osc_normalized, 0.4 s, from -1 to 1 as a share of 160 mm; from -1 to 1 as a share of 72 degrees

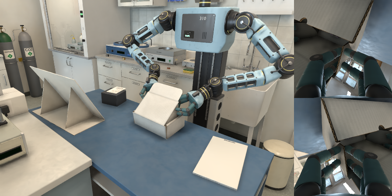R 415 -79 990, 75 44 -50, -30 89 35, 6, tips 18 -12 128, 19 11 130, -19 15 131, -19 -13 130. L 422 109 994, 77 -44 -47, 23 87 -44, 0, tips 18 9 128, 19 -6 128, -19 -11 129, -19 2 126. Base. Camera 1162 581 1407, -69 -62 -38, -67 74 1

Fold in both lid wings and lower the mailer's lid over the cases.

[-0.299, -0.082, 0.059, -0.045, 0.022, 0.036, 0.37, 0.003, -0.009, 0.006, 0.000, -0.003, 0.000, 0.000, -0.016, -0.006, 0.000, -0.018, 0.002, 0.002, -0.004, 0.000, 0.000, 0.000, 0.000, 1.00, 0.000, 0.000, 0.000, 0.000, -0.006, 0.007, 0.000, 0.005, -0.008, 0.000, 0.020, 0.027, 0.000, 0.000, 0.000]
